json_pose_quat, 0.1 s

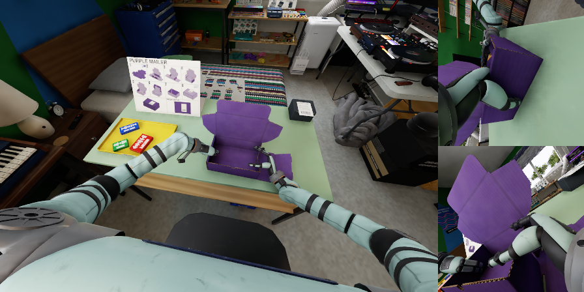R 451 -75 75, 20 98 -1, 97 -20 12, 79, tips 18 -6 105, 17 84 106, 6 88 105. L 468 117 22, 45 -12 -89, 8 99 -9, 8, tips 11 -26 104, 14 -46 106, 3 -47 104. Base. Head 10 52. Camera 90 12 641, 57 11 -82, 17 -98 -1
{"right": {"position": [0.451, -0.075, 0.075], "rotation": [0.410, -0.521, -0.483, -0.572], "gripper": 0.079, "thumb": [0.018, -0.006, 0.105], "index": [0.017, 0.084, 0.106], "middle": [0.006, 0.088, 0.105]}, "left": {"position": [0.468, 0.117, 0.022], "rotation": [0.233, 0.029, 0.971, -0.055], "gripper": 0.008, "thumb": [0.011, -0.026, 0.104], "index": [0.014, -0.046, 0.106], "middle": [0.003, -0.047, 0.104]}, "base": [0.000, 0.000, 0.000], "head": [0.176, 0.906]}

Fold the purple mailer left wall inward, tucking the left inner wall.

{"right": {"position": [0.451, -0.075, 0.069], "rotation": [0.413, -0.519, -0.479, -0.574], "gripper": 0.080, "thumb": [0.013, -0.007, 0.104], "index": [0.017, 0.086, 0.105], "middle": [0.003, 0.087, 0.105]}, "left": {"position": [0.470, 0.119, 0.027], "rotation": [0.243, 0.032, 0.967, -0.067], "gripper": 0.012, "thumb": [0.011, -0.024, 0.104], "index": [0.013, -0.049, 0.106], "middle": [0.003, -0.049, 0.104]}}
